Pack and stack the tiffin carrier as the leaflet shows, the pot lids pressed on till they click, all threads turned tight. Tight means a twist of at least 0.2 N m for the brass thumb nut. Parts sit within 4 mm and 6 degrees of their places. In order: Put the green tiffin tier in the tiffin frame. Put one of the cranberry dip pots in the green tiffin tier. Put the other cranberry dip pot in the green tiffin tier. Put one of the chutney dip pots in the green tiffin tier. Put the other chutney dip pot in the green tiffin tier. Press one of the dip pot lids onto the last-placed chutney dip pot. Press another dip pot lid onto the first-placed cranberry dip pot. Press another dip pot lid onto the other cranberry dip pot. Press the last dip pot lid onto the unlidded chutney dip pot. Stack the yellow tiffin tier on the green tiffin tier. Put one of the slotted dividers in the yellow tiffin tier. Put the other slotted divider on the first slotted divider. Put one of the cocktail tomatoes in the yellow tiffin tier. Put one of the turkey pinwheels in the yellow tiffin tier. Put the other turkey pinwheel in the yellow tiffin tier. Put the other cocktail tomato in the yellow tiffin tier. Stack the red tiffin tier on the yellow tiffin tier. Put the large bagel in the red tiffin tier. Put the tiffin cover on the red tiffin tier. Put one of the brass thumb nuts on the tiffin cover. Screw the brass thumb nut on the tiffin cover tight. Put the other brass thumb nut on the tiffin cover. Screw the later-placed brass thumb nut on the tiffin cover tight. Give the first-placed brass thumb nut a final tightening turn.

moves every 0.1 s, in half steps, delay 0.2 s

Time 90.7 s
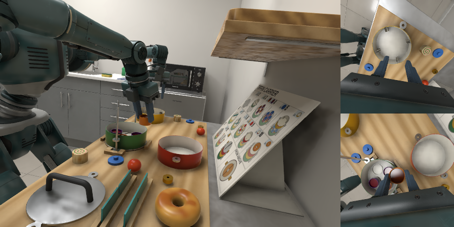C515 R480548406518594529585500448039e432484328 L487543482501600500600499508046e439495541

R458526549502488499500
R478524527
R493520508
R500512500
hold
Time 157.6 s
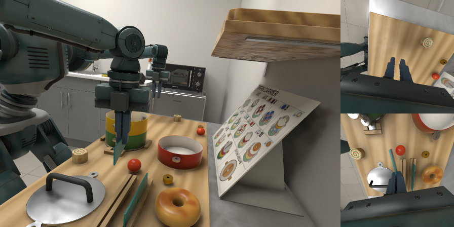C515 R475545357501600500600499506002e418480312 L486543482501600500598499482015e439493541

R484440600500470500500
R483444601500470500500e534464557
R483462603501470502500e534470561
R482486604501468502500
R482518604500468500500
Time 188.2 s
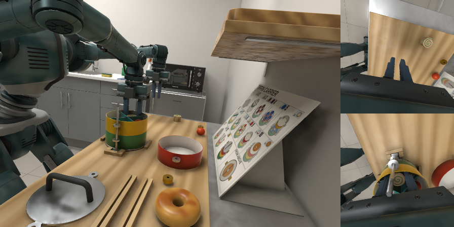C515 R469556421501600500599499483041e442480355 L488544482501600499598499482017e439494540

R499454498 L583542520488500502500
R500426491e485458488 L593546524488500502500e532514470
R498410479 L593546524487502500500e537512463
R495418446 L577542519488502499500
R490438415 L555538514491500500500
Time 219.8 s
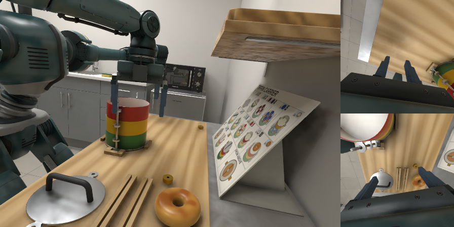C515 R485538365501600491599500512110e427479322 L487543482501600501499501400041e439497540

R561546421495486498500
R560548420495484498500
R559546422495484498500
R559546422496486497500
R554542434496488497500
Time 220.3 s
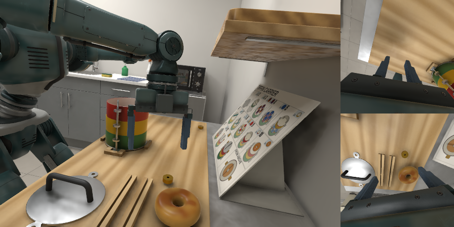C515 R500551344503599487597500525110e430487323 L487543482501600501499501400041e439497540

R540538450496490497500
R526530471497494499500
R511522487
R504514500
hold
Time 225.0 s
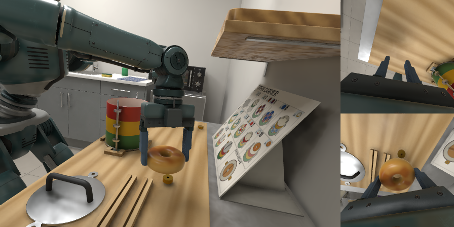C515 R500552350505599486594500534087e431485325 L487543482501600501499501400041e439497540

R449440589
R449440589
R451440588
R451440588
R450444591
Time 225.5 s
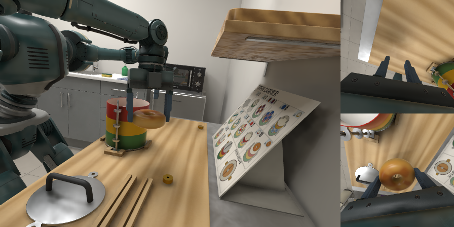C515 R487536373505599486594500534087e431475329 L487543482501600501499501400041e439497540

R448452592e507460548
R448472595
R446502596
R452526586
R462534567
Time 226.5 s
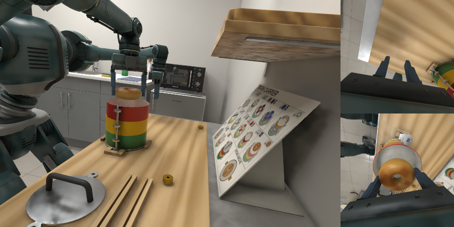C515 R467532409505599486594500534087e437469348 L487543482501600501499501400041e439497540

R500500500
hold
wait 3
R502516499498500501500
R504536500497500499500
R504548500
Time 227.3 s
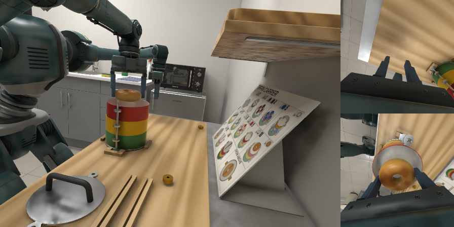C515 R467534409505599486594500534087e437470348 L487543482501600501499501400041e439497540

R502546499
R500536500
R500524500
R500516500
R500512500
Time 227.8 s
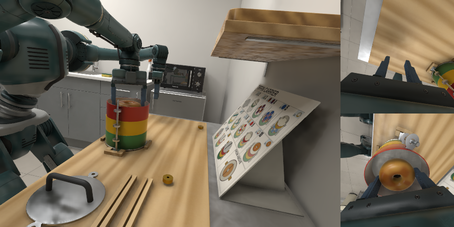C515 R468544409505599485594500534087e439474349 L487543482501600501499501400041e439497540

hold
R500502500
R500500500
hold
R500500500500500500511
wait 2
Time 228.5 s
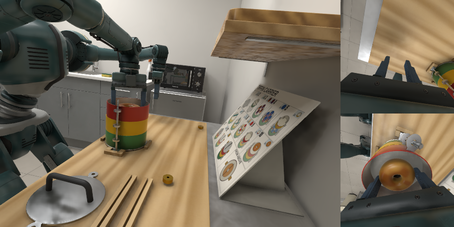C515 R468546409505599485594500534087e439475349 L487543482501600501499501400041e439497540

hold
R500496500
R500478500
R500456500500500500496
R499430494500498500500
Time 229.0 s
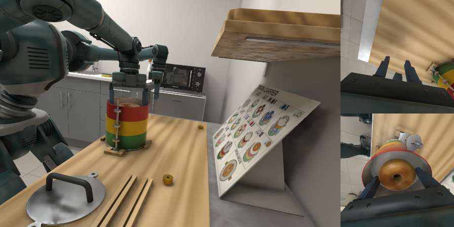C515 R468544409505599485594500534098e439474349 L487543482501600501499501400041e439497540

R495416482501494502496e477458482
R491430453501482502500
R487456423504470503496
R485478406506464503500
R483488403506462503496
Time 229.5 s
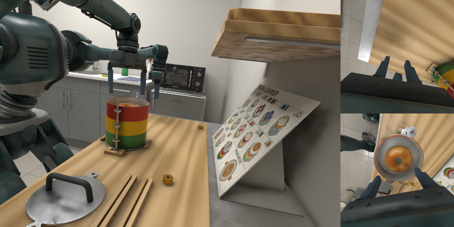C515 R466528400506599487589500545087e432468339 L487543482501600501499501400041e439497540

R482500404504462503500
R482512404502462504496e443526415
R483532403503464505500e442534422
R484548404503464505496e441544425
R483558405503464505500e440550432
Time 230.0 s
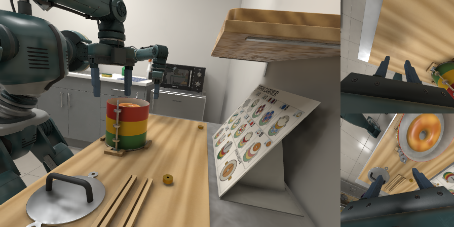C515 R461529375507600494569500572079e418474315 L487543482501600501499501400041e439497540

R481558406503464505496e435546439
R483558405501464506500
R483558405501464506496
R484558407502464504500
R484556412502466504496
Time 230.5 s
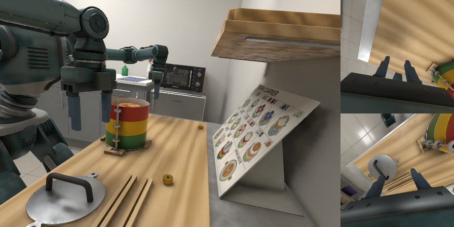C515 R457544351503600498543501590067e402486300 L487543482501600501499501400041e439497540

R486550429502472504500
R489542449502480504496
R495530473
R499518489498496501496
R500510500
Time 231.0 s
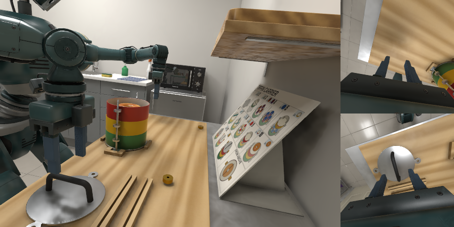C515 R453556335500600501522499597059e390494294 L487543482501600501499501400041e439497540

R501504502499500498496
hold
R500498500500500500496
hold
R501498502500500500496
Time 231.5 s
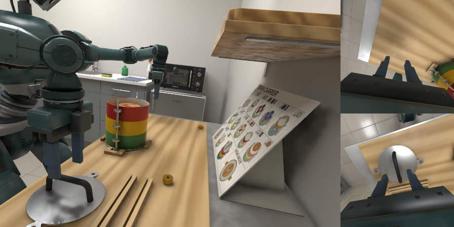C515 R453557334500600500522500598047e391494294 L487543482501600501499501400041e439497540

R500500500
R500500500500500500496
hold
R500500500500500500496
hold
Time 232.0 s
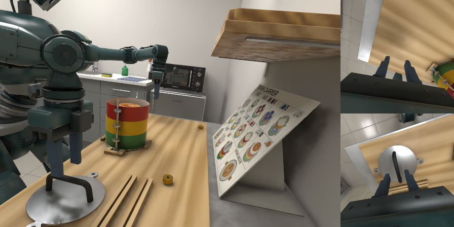C515 R453557335500600500522500598039e391494294 L487543482501600501499501400041e439497540

R500500500500500500496
hold
hold
R502510499
R503524501
R503532501
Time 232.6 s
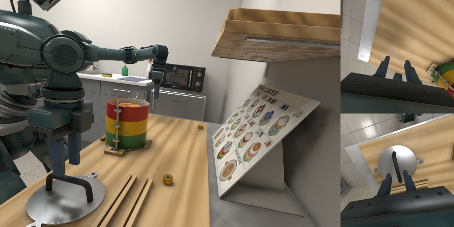C515 R453557335500600500522500598031e391494295 L487543482501600501499501400041e439497540

R500532500500500500497e505502502
R499524498500500500497
R500514500
R500508500
hold
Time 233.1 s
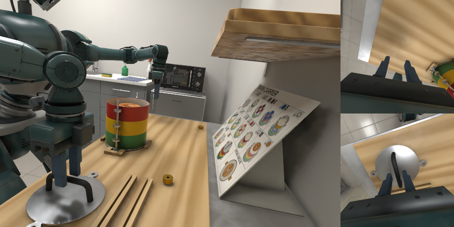C515 R454564334500600500522500598028e392495295 L487543482501600501499501400041e439497540

hold
R500500500500500500472
hold
hold
hold
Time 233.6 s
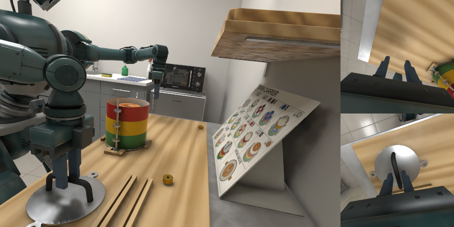C515 R454565335500600500522500598015e392495295 L487543482501600501499501400041e439497540

hold
hold
R501478502
R501454506
R506426524
R510412542
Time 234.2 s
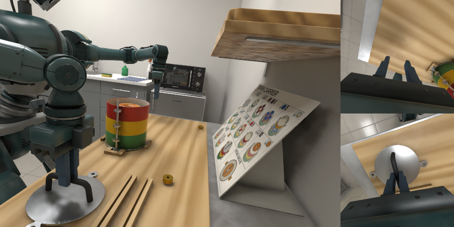C515 R454562335500600500522500598011e392494295 L487543482501600501499501400041e439497540

R515404555500498500500
R516406562e541454524
R515406564
R515404564
R516406566
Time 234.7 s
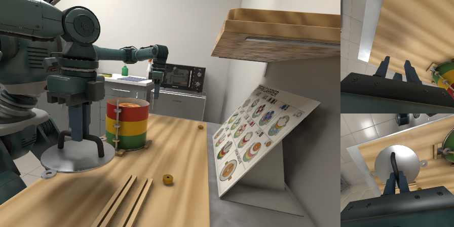C515 R457540347500600500521500598011e401484300 L487543482501600501499501400041e439497540

R517410568500498500500
R518422574e548450549
R521438584500498500500e550452557
R525466597e558464565
R528490607502498499500e563476573
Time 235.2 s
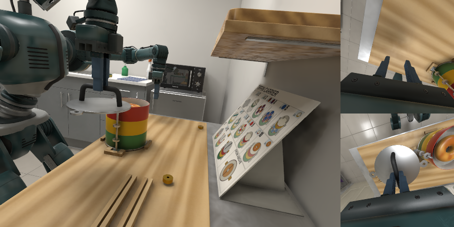C515 R461517365500600500520500598011e413472312 L487543482501600501499501400041e439497540

R528502611502498499500e563482578
R527502610e558486582
R527500610500498500500e555490589
R526504606e546494589
R521512584502498499500e535498572
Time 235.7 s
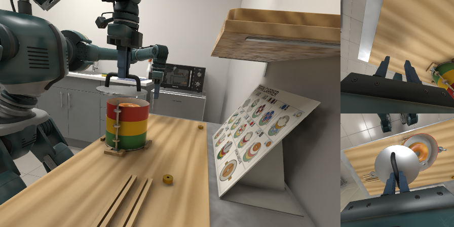C515 R469515392500600500519500598011e429467333 L487543482501600501499501400041e439497540

R514518558502498499500
R508520528
R503518510
hold
hold
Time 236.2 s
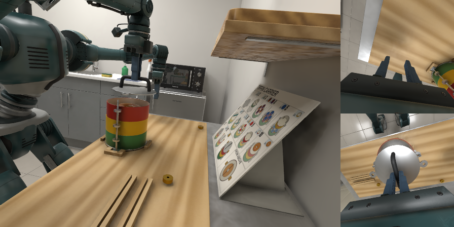C515 R473518409500600500518500598011e435468344 L487543482501600501499501400041e439497540

hold
hold
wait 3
R488504499
R476506501
R472508503
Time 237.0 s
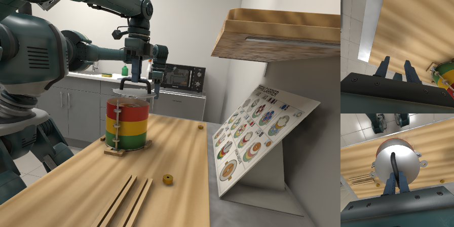C515 R472519408500600500518500598011e435468344 L487543482501600501499501400041e439497540

R479508504
R488510504
R496512500
R500512500
R500514500
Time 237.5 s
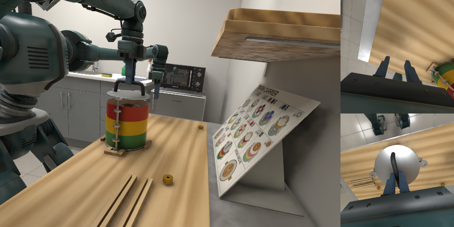C515 R468522409500600500518500598011e435469342 L487543482501600501499501400041e439497540

R500520500
R500524500
R500520500
R500514500
hold
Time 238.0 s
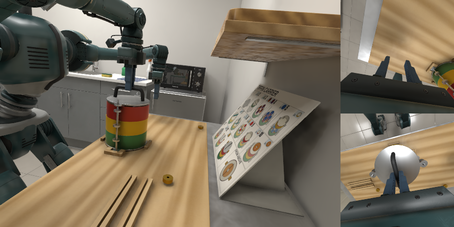C515 R468527409500600500518500598011e435471342 L487543482501600501499501400041e439497540

R500504500
hold
hold
R500506500498500501510
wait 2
R500500500
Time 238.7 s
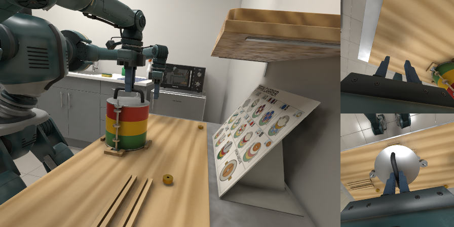C515 R468528409500600500518501598020e436472342 L487543482501600501499501400041e439497540

R499486498
R500464500
R505444493502500499515
R513432482500498500500
R528456458500498500500e485484485
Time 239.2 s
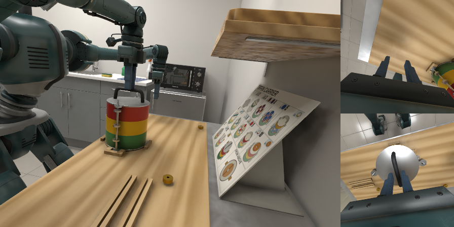C515 R468522409500600500517500598030e435469342 L487543482501600501499501400041e439497540

R546506436500496500500
R554550422500494500500
R556570421500494500500
R554574425500496500500
R552574426499496498500
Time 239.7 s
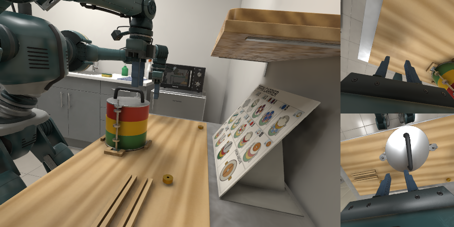C515 R479525393499600500514500599036e433473334 L487543482501600501499501400041e439497540

R552576426499494498500
R552576426
R553576428500496500500
R552574426500496500500
R553574428499494498500e506536499
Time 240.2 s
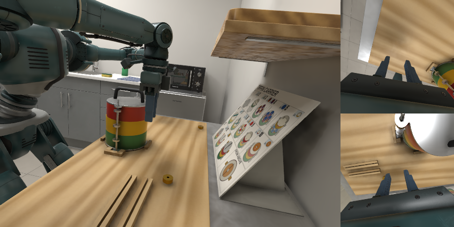C515 R492544374499600500510500600036e433486328 L487543482501600501499501400041e439497540

R553574428499494498500
R546568436
R535560450499498498500
R524544467499498498500
R511528487
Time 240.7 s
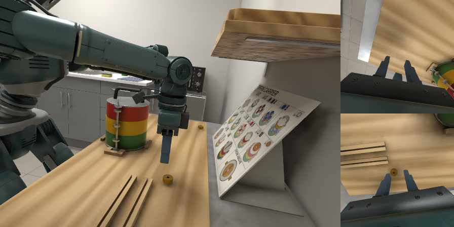C515 R504562357499600500506500600036e436496330 L487543482501600501499501400041e439497540

R504516498
hold
hold
hold
hold
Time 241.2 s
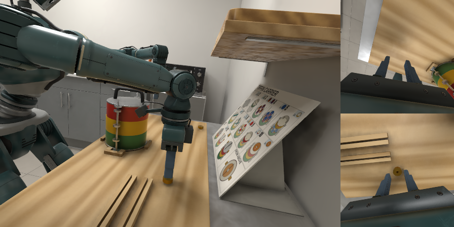C515 R505567355500600500505500600036e436498330 L487543482501600501499501400041e439497540

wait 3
R500518500
R500536500502498499500
R500540500
R500526500
R500514500
hold
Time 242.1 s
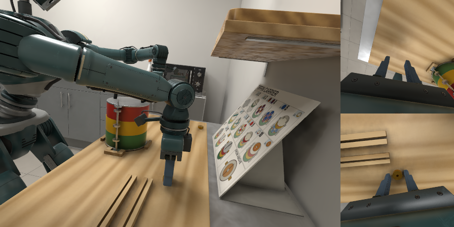C515 R505573355500600500504500600036e436502331 L487543482501600501499501400041e439497540

hold
R500498500500500500464
hold
hold
R500500500
hold
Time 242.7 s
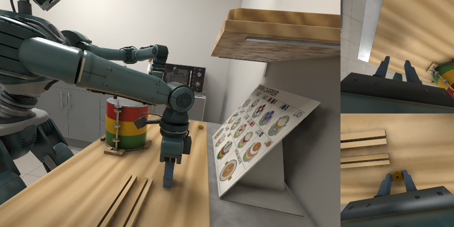C515 R505574355500600500504500600026e436502331 L487543482501600501499501400041e439497540

hold
R498480501
R494458505500498500500
R480438517500490500500
R461432534501482502500
R447428545499476503500
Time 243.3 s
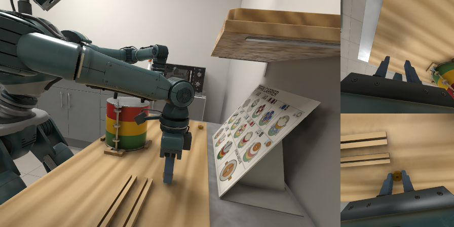C515 R504568356500600500503500600024e435498329 L487543482501600501499501400041e439497540

R442428553500472500500
R438428554500472500500
R436428555501472502500e483454489
R436430555501470502500
R436430555501470502500
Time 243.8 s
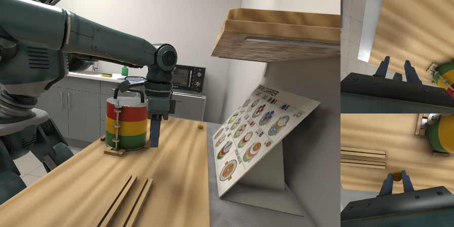C515 R491550368501600500481500598024e430487323 L487543482501600501499501400041e439497540

R438430554501470502500
R438430554499472503500
R436434555499472503500
R440442554500472500500
R452470543500476500500
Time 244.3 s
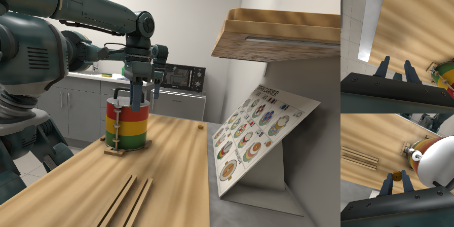C515 R475531382500600500456500590024e428478324 L487543482501600501499501400041e439497540

R466496529501484502500
R483512515
R496514505e500498500
R500510500500500500500
hold
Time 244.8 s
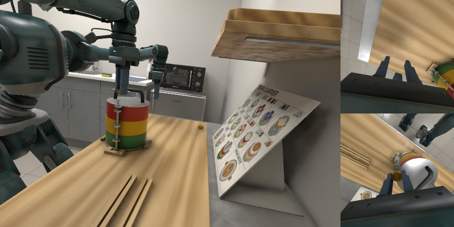C515 R465527390499600500443500582024e428476325 L487543482501600501499501400041e439497540

hold
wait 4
R495506494
R489510488
R490514489
R495514496
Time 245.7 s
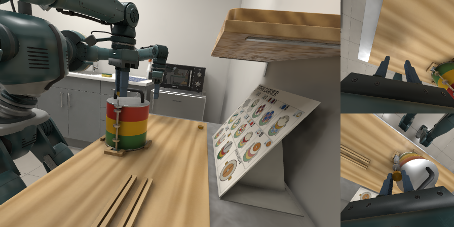C515 R465529389500600500443500582024e427476324 L487543482501600501499501400041e439497540

R500518500
R500518500
R500518500
R500514500499500498500
R500508500
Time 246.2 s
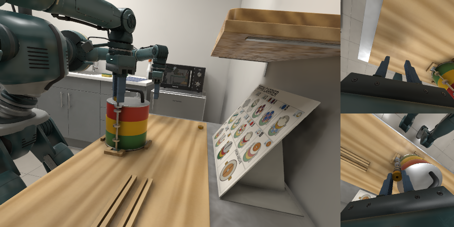C515 R464533388499600500443500582024e428478323 L487543482501600501499501400041e439497540

R502504499
hold
hold
R502506499500516500500
R502506499500536500500
R502506499500570500500
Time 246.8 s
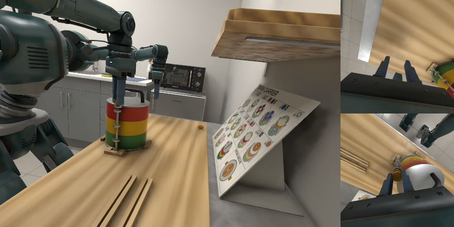C515 R464534389500600500446500584024e428478323 L487543482501600501499501400041e439497540

R502506499498596501500e497484504
R502506499498610501500
R502506499500614500500
R502506499500614500500e494480505
R502506499498614501500
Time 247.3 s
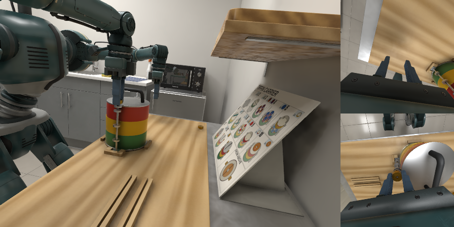C515 R464534389500600500523500597024e427475324 L487543482501600501499501400041e439497540

R502506499498614501500
R502506499500614500500
R502506499500616500500e495478507
R502506499498614501500
R502506499498614501500
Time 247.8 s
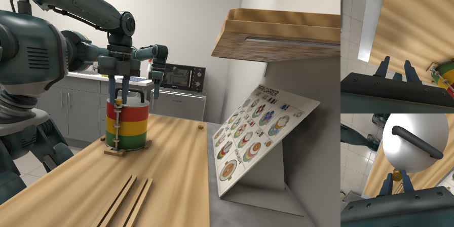C515 R464534389500600500595500532024e425470325 L487543482501600501499501400041e439497540

R502506499500614500500
R502506499500614500500e493474513
R502504499498614501500
R502504499498616501500
R502504499500616500500
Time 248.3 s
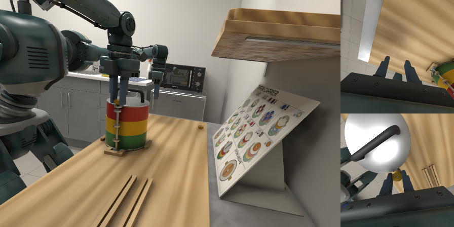C515 R464534389500600500578500437024e423463328 L487543482501600501499501400041e439497540

R502504499499614498500e491470518
R502504499498614501500
R502504499498614501500
R502504499500614500500e490468523
R502504499499614498500
